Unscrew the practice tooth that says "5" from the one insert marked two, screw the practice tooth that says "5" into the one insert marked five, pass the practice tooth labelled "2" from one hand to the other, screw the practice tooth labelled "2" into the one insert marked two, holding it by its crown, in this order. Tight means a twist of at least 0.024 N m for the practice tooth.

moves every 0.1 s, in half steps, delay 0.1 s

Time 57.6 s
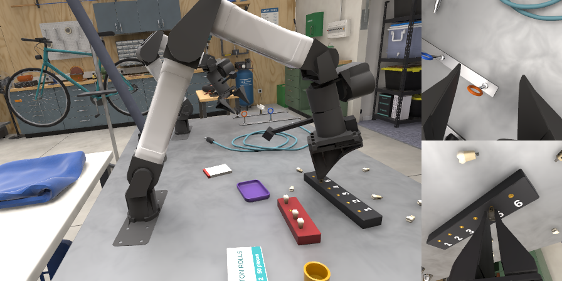C519 R556574384526596491538499593009 L528558524556581482424542451075

R487506498499678504500
R488506499498678506500
R488506507503676509500
R489504512507668512500
R495504514505632511500
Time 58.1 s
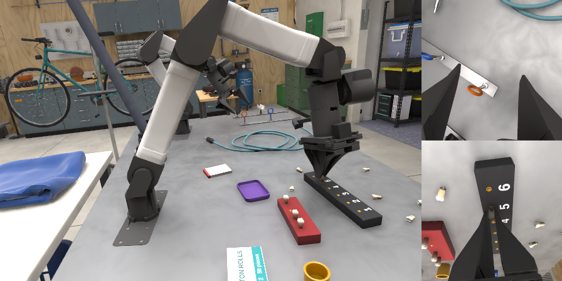C519 R556574385507597478598497522009 L528558524556581482424542451075

R500504514506590509515
hold
hold
hold
R500504510503502502500
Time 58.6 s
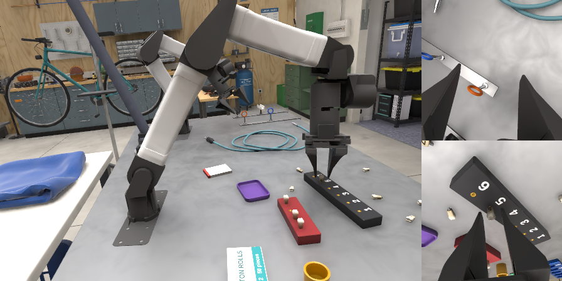C519 R556574386496598479597499477024 L528558524556581482424542451075

R506496502498458496500
R511486491492410490500
R515484488492370487500
R515484486493346486500
R517480485492334483500
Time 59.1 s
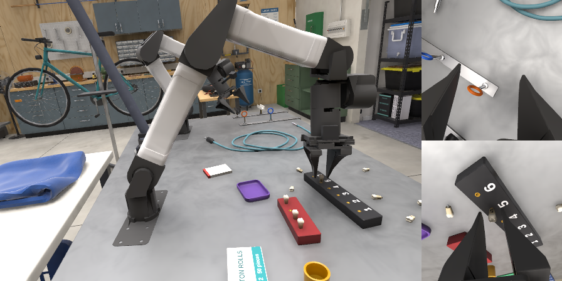C519 R555574385502598479600499508024 L528558524556581482424542451075

R522478486491328482500
R520480489491324482500
R518482491490322483500
R517484492490320483500
R515484496491320484500
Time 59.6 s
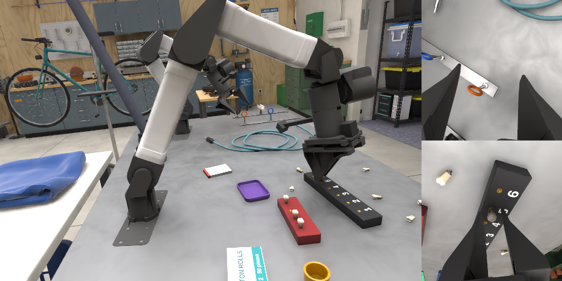C519 R556574384523596488553498585024 L528558524556581482424542451075

R507484497493320488500
R498488499496322492500
R502496501496322495500
R507504504499322494500
R505506506499322494500
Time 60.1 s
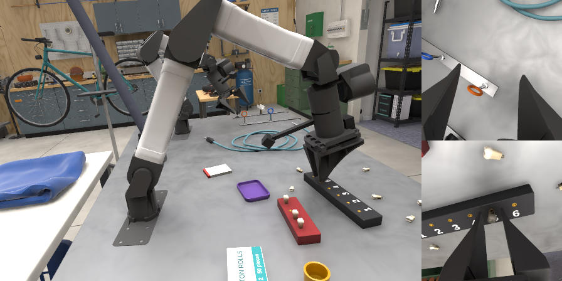C519 R557574383527596508469501595024 L528558524556581482424542451075

R504506508499322497500
R503506509499324497500
R500508510499324497500
R493508510501326498500
R492506509500334500500
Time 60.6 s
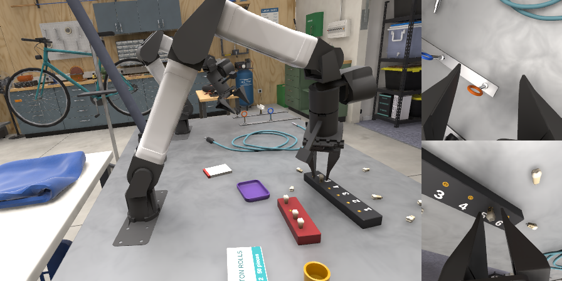C519 R558574384511596525402506520024 L528558524556581482424542451075

R498506499497370501500
R504504491493412503500
R505506486493448503500
hold
R503506485
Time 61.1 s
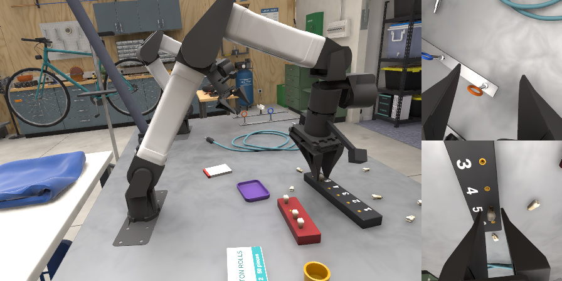C519 R558574385496597525409507459024 L528558524556581482424542451075

hold
hold
hold
R505506486496498502485
hold
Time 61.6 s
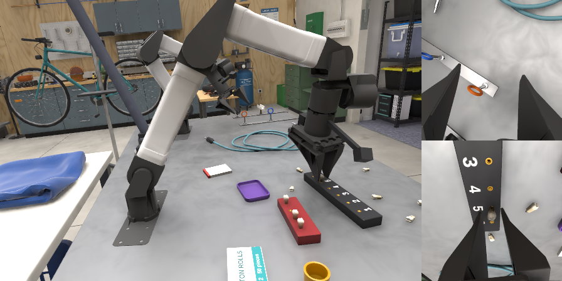C519 R558574385495597525411507455022 L528558524556581482424542451075

hold
hold
R506500492500526500497
R508488498509570497500
R512482496513616495500
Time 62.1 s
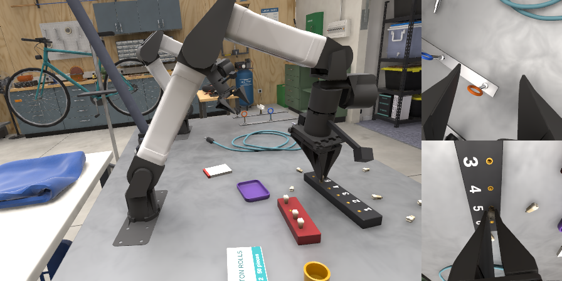C519 R558574385496597525410507457009 L528558524556581482424542451075

R512480489512650493500
R513482485510668492500
R511482483512676493500
R510482490512678493500
R508484496512678493500
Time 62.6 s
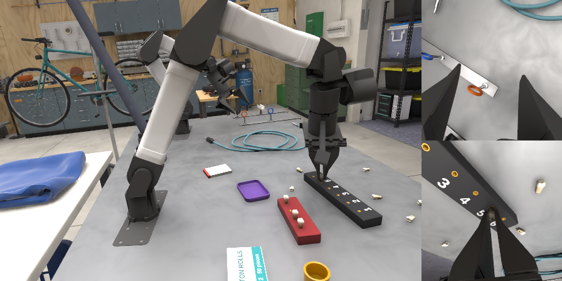C519 R558573384515596524405507532009 L528558524556581482424542451075

R504484501512676493500
R503484499512678493500
R499490497508678496500
R496502495504678501500
R493506496502678504500
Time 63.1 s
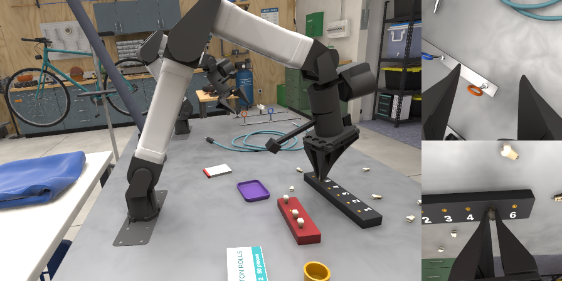C519 R557574384529595507472502596009 L528558524556581482424542451075

R491508496502678504500
R491506496502678504500
R488506497501678506500
R488506497499678504500
R488506497498678506500
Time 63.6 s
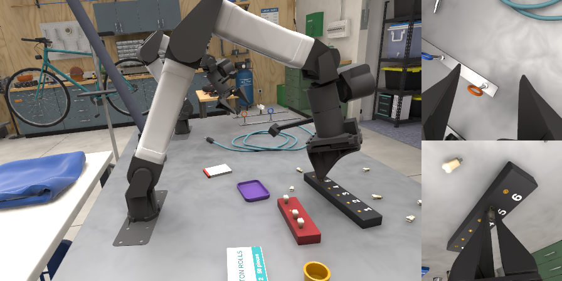C519 R556574384522596485562497578009 L528558524556581482424542451075

R487506501500678507500
R487506508505676511500
R489506512506652509500
R494506513506610509500
R498506513505570506515
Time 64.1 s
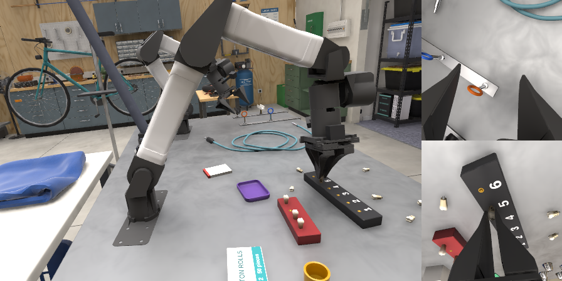C519 R555574385501598478600498497009 L528558524556581482424542451075

hold
R499506512504522505500
hold
R504500505500482500500
R509488497495434494500
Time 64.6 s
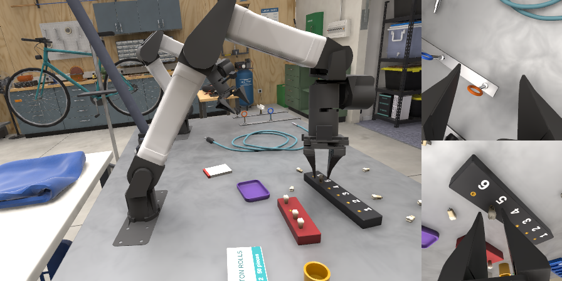C519 R555574385496598479597499476024 L528558524556581482424542451075

R513482495491388489500
R516482501493354486500
R513480502493334486500
R519478501492326483500
R521478497491322482500
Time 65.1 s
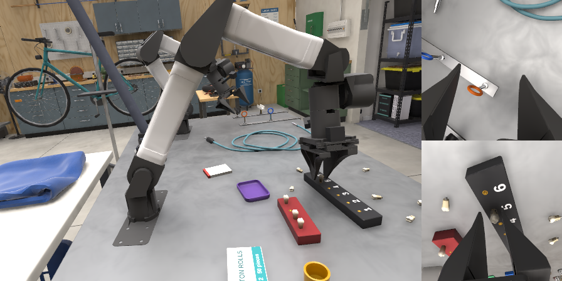C519 R555574385510597479594498534024 L528558524556581482424542451075

R518482491490322483500
R518484488488322485500
R517484492491322484500
R512484496492322487500
R499486497494322491500
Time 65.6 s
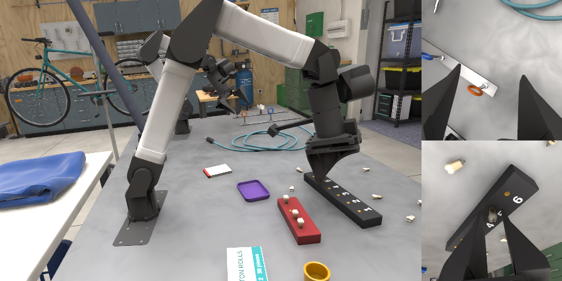C519 R556574384527596494526499597024 L528558524556581482424542451075

R497492498495322494500
R504500501498322496500
R509506504499322494500
R505506506501324496500
R506506509501324496500
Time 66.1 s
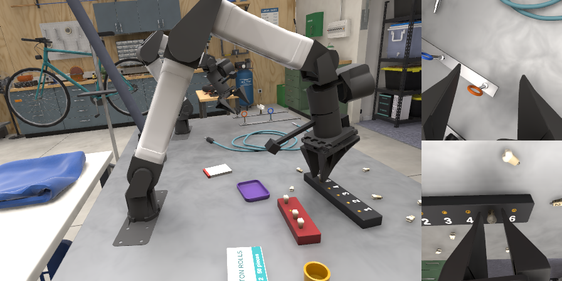C519 R556574383524596516436503576024 L528558524556581482424542451075

R503506509501324496500
R498508511501324498500
R493508510500326500500
R497506505497350501500
R499508494494392501500
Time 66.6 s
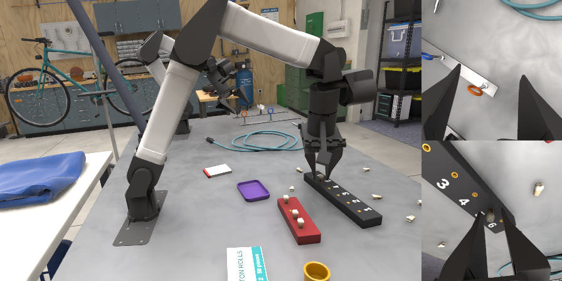C519 R558574384504596527401507491024 L528558524556581482424542451075

R501508488493432503500
R503506488493462503500
R505506486
hold
hold
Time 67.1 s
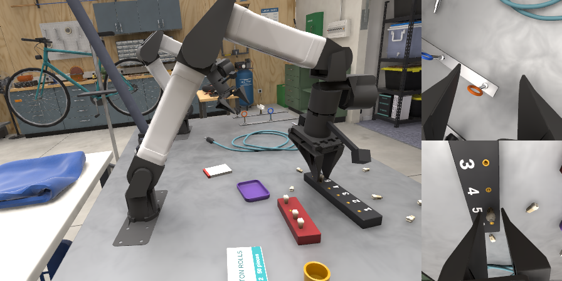C519 R558574385496597525410507456024 L528558524556581482424542451075

hold
R503506488496498502485
hold
hold
R502506487495498504497
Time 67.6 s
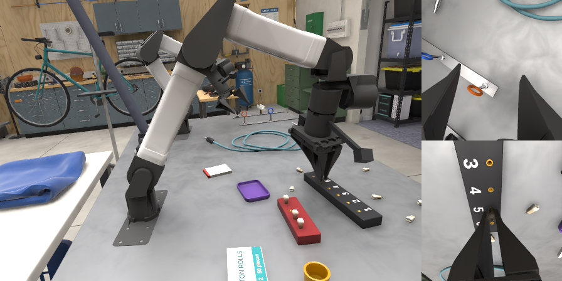C519 R558574385496597525411507455010 L528558524556581482424542451075

hold
hold
R506500492500524500500
R510488500509570497500
R514482497513616495500
R514482490512650493500
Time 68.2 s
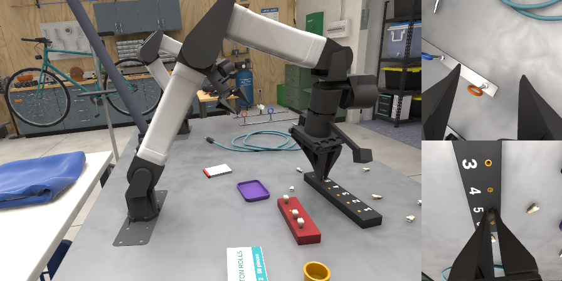C519 R558574385498597526407507465010 L528558524556581482424542451075

R512484489510666492500
R511484495512672493500
R510484500512676493500
R507484500512676493500
R505486496512678493500
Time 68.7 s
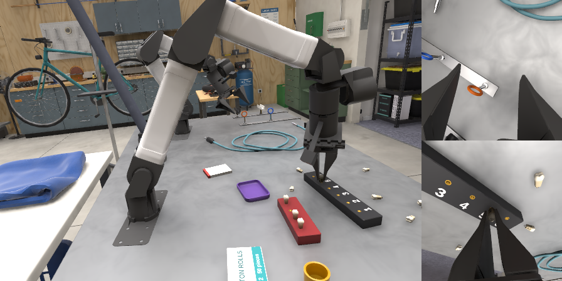C519 R558574384519596522413506549010 L528558524556581482424542451075

R503486495510678492500
R501492496508678496500
R496502495504680501500
R495506497502680504500
R492508497501680503500
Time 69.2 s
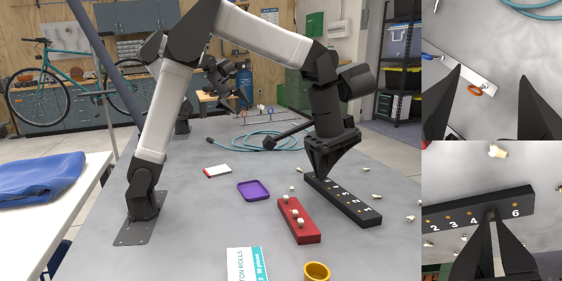C519 R557574384529596502490501600009 L528558524556581482424542451075

R491508496499678504500
R491506496499678504500
R491506496499678504500
R489506495498678506500
R488506499500676507500
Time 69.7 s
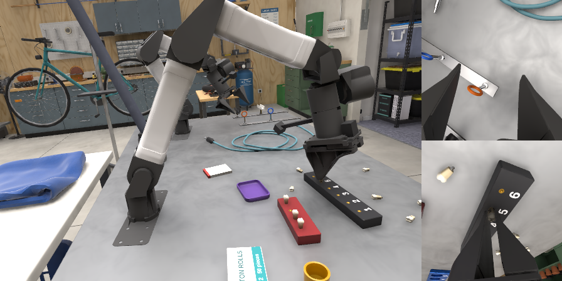C519 R556574384518597482576497564009 L528558524556581482424542451075

R488508507503674509500
R490508510505652511500
R497508512506610509500
R499506512504570508515
hold
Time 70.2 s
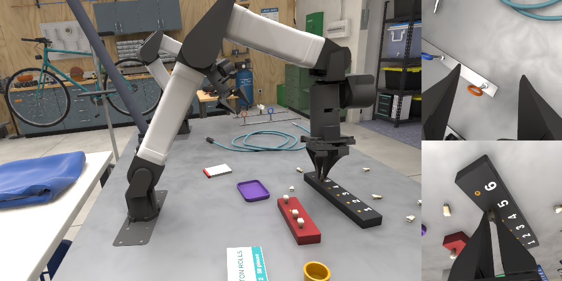C519 R556574385498598479599499487009 L528558524556581482424542451075

hold
hold
R502500504500482500500
R511488495493434493500
R514482490492388487500
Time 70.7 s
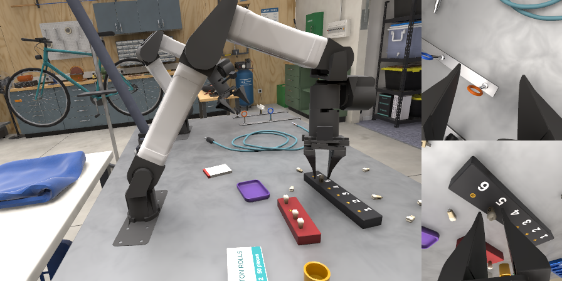C519 R555574385495598479597500478024 L528558524556581482424542451075

R518482488493356486500
R516478487494338484500
R521474487492330483500
R521476490491324482500
R518480491490324483500
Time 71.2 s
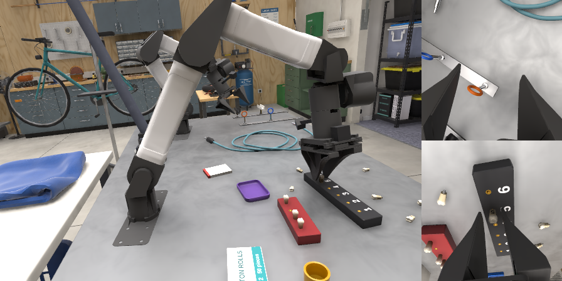C519 R556574384515597481586497551024 L528558524556581482424542451075

R517482492488322485500
R518484495490322486500
R512484496492322487500
R499486497494322491500
R496492499496322495500
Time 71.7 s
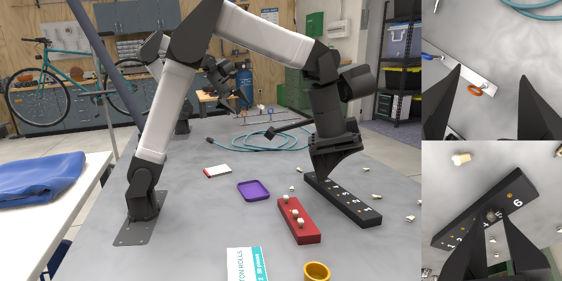C519 R557574383528596498507500600024 L528558524556581482424542451075

R503500502499322494500
R508504506499322494500
R505506506501322496500
R504504508501324496500
R503504509501324496500
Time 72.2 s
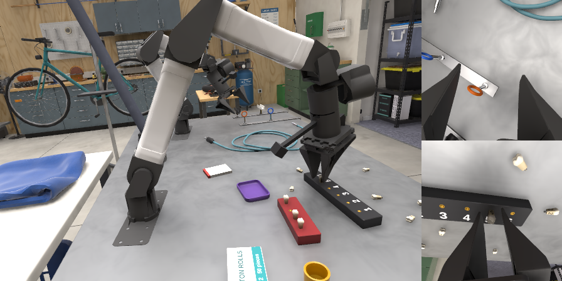C519 R557574383522596518428504570024 L528558524556581482424542451075

R498506511499324497500
R495506511500326500500
R497508505497350501500
R502508494493390503500
R501508488493430503500
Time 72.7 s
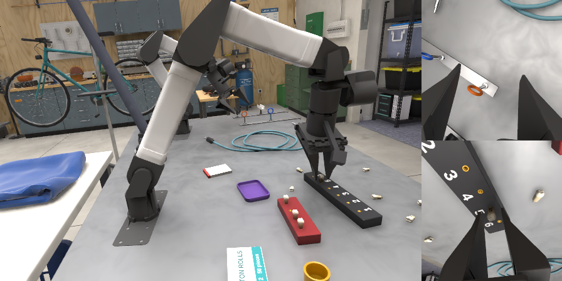C519 R558574384501596526403507476024 L528558524556581482424542451075

R502508487493462503500
R503506485
hold
hold
hold
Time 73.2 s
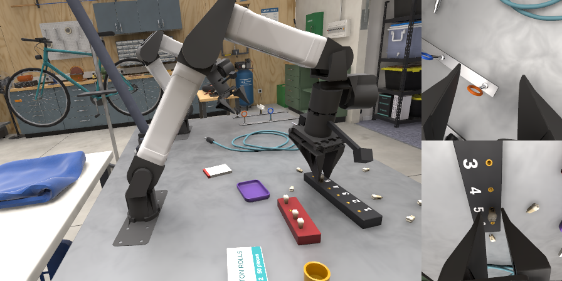C519 R558574384495597525411507455024 L528558524556581482424542451075

R505506486495498504485
hold
hold
R503506488496498502497
hold
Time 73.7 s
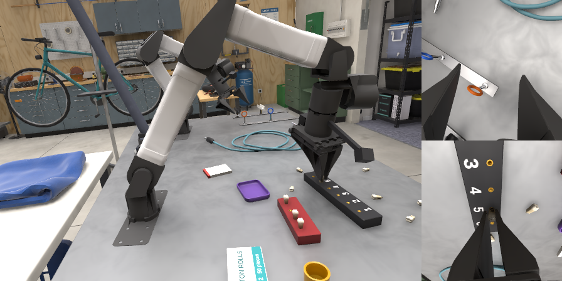C519 R558574384495597524411507455010 L528558524556581482424542451075

hold
R506500492500526500500
R509488497508570496500
R512482496512616493500
R511482488510650492500
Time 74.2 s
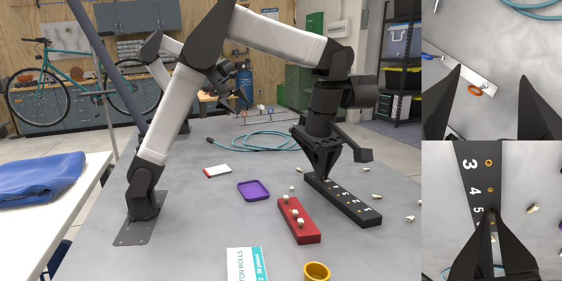C519 R558574384497597525407507464010 L528558524556581482424542451075

R511482488510668492500
R509482494510674492500
R506482499512676493500
R504482501512676493500
R502484497512678493500
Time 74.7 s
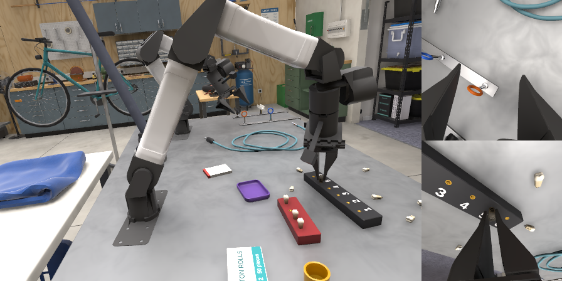C519 R558574384519596522413506549010 L528558524556581482424542451075

R501484496510678492500
R498490496508680496500
R495502497504680501500
R495506497502680504500
R492508497502680504500
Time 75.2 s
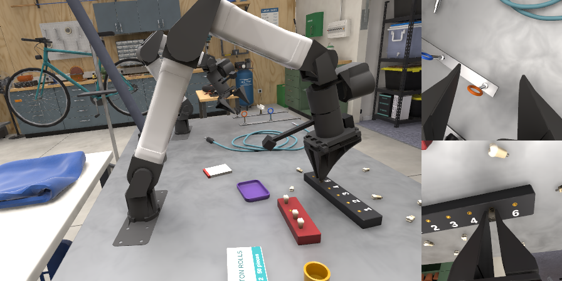C519 R557574384529596502490501600010 L528558524556581482424542451075

R492506497501678506500
R489506498499678504500
R489506498498678506500
R488506497497678505500
R488506499500678507500
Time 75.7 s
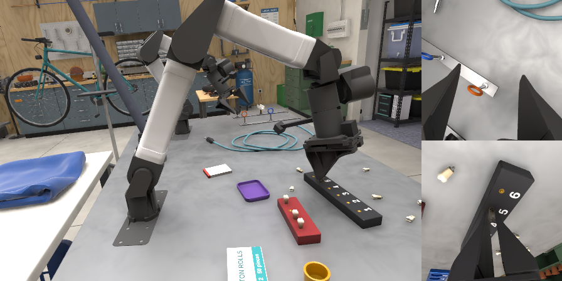C519 R556574385518597482576498565010 L528558524556581482424542451075

R488506507503676509500
R492504512506652509500
R497504512506612509500
R501504513505572506514
hold
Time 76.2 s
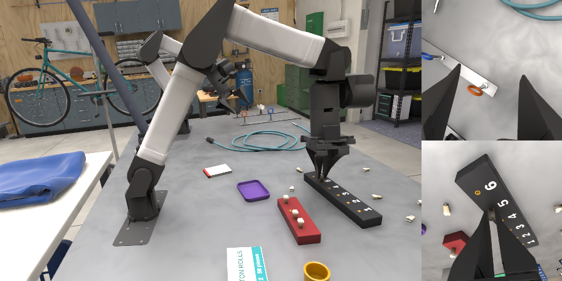C519 R555574385498598478599499487010 L528558524556581482424542451075

hold
R500506510
R503500502500482500500
R509490487495436494500
R512484482491390489500
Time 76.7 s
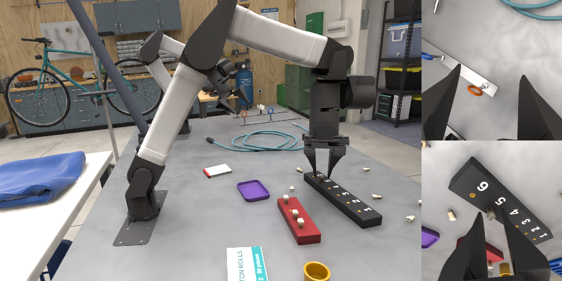C519 R556574385496598479597499477024 L528558524556581482424542451075

R515484486493354486500
R512482489493334486500
R520476489492324483500
R522476489491322482500
R521480490490322483500
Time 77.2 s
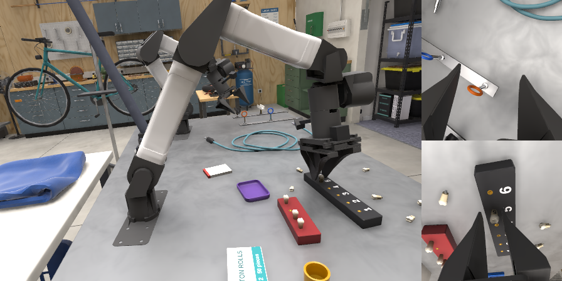C519 R556574384514597481586497552024 L528558524556581482424542451075

R514484493493346486500
R511484495496388488500
R507484497500428490500
hold
hold
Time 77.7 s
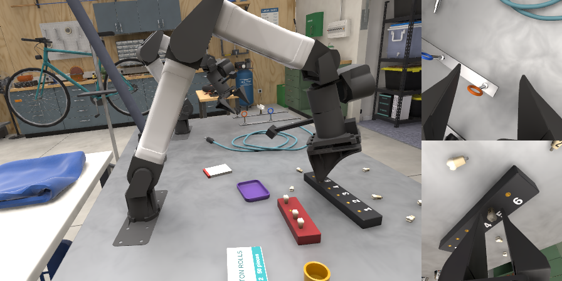C519 R556574383527596493531499595024 L528558524556581482424542451075

hold
hold
hold
R503486499504498493484
hold
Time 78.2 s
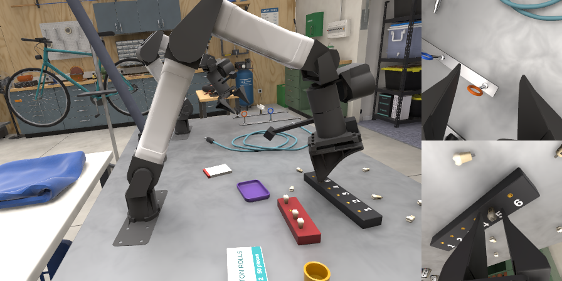C519 R557574383528596494525499597024 L528558524556581482424542451075

hold
hold
R500490500502524497500
R496500499499572502497
R491506499498620503500
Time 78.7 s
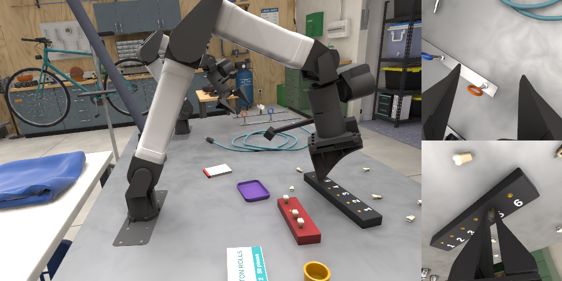C519 R557574383527596494527499596010 L528558524556581482424542451075

R488506499498656506500
R489506495497676505504
R489506495497684505500
R492504494495662504504
R498504496495620504500
